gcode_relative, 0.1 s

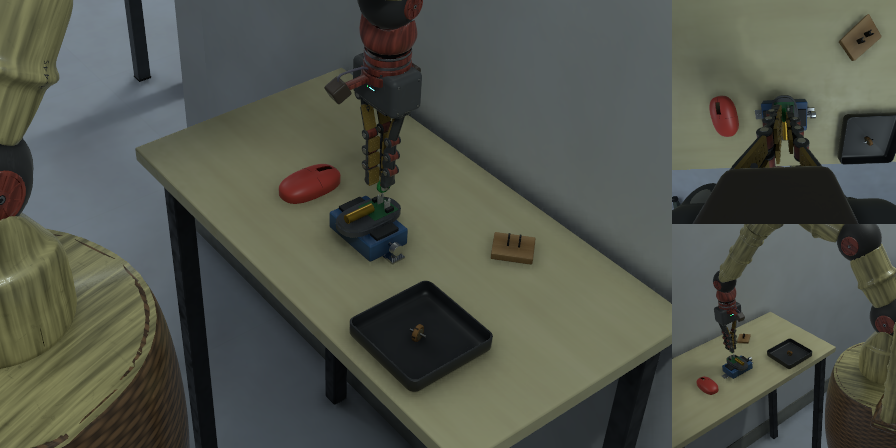R 645 -89 105, 0 0 -100, -35 -94 0, 6. Camera -457 -736 1063, 64 42 -64, 55 -83 0

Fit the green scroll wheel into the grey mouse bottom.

G91 G1 X0.4 Y-0.1 Z-0.8 A0.1 B-0.1 C0.0 S0.0
